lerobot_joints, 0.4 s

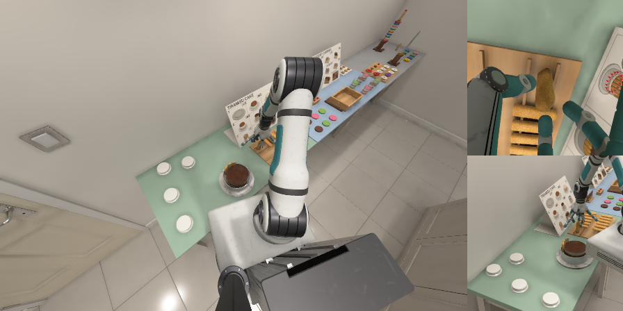R joints 22 41 108 -1 29 1, 540 -191 90, 3 -2 -100, 93 -38 4, 44, tips 0 -30 147, 113 -36 129, 18 25 147, -18 25 147, -113 -37 129. Torso joints 756. Base. Camera 9 164 888, 51 -17 -84, -31 -95 0
{"j1.pos": 21.6, "j2.pos": 40.5, "j3.pos": 107.7, "j4.pos": -0.6, "j5.pos": 29.5, "j6.pos": 1.0, "grip.pos": 28, "thumb_x.pos": 0.0, "thumb_y.pos": -29.8, "thumb_z.pos": 146.6, "index_x.pos": 112.7, "index_y.pos": -36.4, "index_z.pos": 129.0, "middle_x.pos": 17.7, "middle_y.pos": 24.5, "middle_z.pos": 146.8, "ring_x.pos": -17.6, "ring_y.pos": 24.8, "ring_z.pos": 146.7, "little_x.pos": -112.7, "little_y.pos": -36.9, "little_z.pos": 129.3, "t1.pos": 755.5, "forward.pos": 0.0, "left.pos": 0.0, "turn_left.pos": 0.0}

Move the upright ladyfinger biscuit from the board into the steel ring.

{"j1.pos": 21.8, "j2.pos": 41.4, "j3.pos": 105.9, "j4.pos": 0.2, "j5.pos": 32.3, "j6.pos": 0.3, "grip.pos": 18, "thumb_x.pos": 0.0, "thumb_y.pos": -21.5, "thumb_z.pos": 146.7, "index_x.pos": 113.0, "index_y.pos": -36.4, "index_z.pos": 128.9, "middle_x.pos": 13.1, "middle_y.pos": 17.0, "middle_z.pos": 146.9, "ring_x.pos": -13.0, "ring_y.pos": 17.6, "ring_z.pos": 146.8, "little_x.pos": -112.1, "little_y.pos": -36.8, "little_z.pos": 129.7, "t1.pos": 755.6, "forward.pos": 0.0, "left.pos": 0.1, "turn_left.pos": 0.0}
